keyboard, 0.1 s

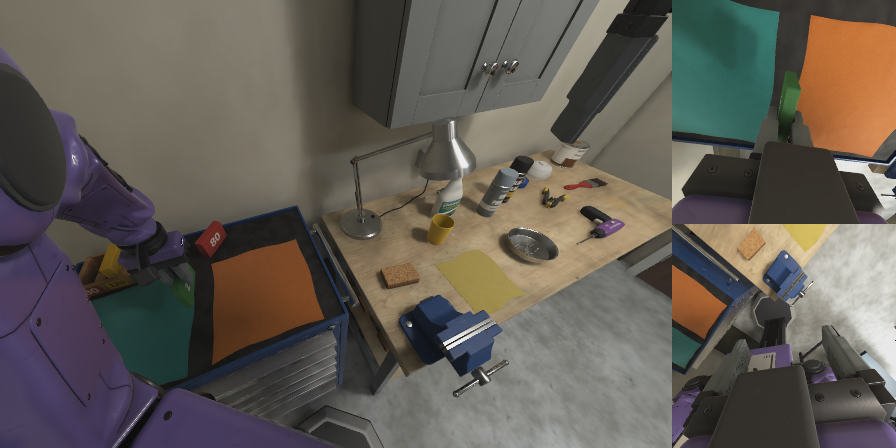R 262 80 193, 0 100 0, 97 0 -26, 94. L -347 442 267, 0 100 1, 93 0 36, 18. Base. Head 15 45. Camera 1524, 0 71 71, 100 0 0

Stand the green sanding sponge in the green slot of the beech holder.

L> a19 r3 w11 i1 x18
